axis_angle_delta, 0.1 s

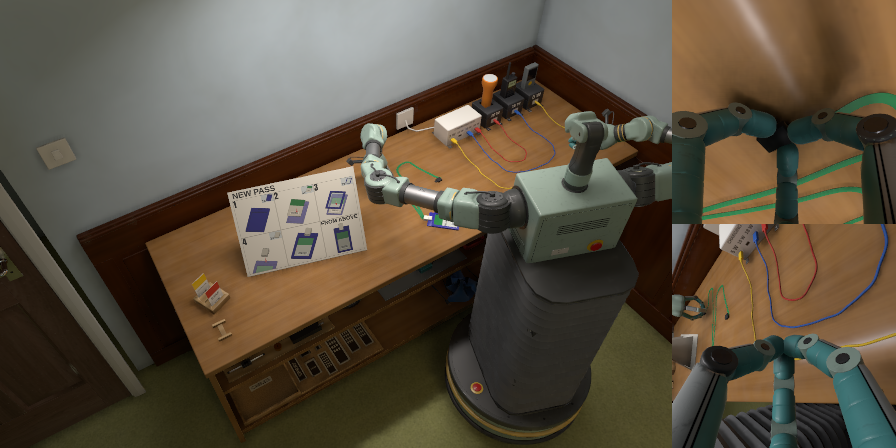R 457 -266 150, 52 66 -54, -33 -43 -84, 0, tips 0 -8 147, 6 4 147, -7 4 147. L 561 447 10, 0 0 -100, 94 33 0, 14, tips 0 12 131, 15 -7 133, -16 -6 133. Base. Camera -986 766 1569, 66 -7 -75, -17 -98 -7

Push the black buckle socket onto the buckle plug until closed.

right position: 0.0 0.0 0.0; thumb: 0.0 0.4 -0.1; index: -0.6 -0.3 -0.3; middle: 0.4 -0.2 -0.3
left position: 0.0 0.0 1.1; rotation: 0.16 -0.35 -0.92 0.2; gripper: 0.0; thumb: 0.0 -0.3 -0.2; index: -1.1 0.3 -0.6; middle: 1.0 0.3 -0.6
base: 0.0 0.0 0.0
